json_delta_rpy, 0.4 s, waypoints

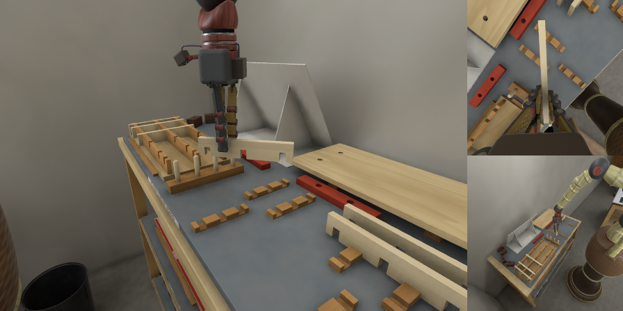R 530 215 145, 0 0 -100, -52 -85 0, 11. Base. Camera 432 -278 321, 21 90 -38, 97 -24 -3

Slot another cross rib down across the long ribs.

{"arm": {"position": {"x": -64.0, "y": 135.9, "z": -0.6}, "rotation": {"roll": 0.2, "pitch": 0.0, "yaw": 22.9}, "grip": 0.00}}
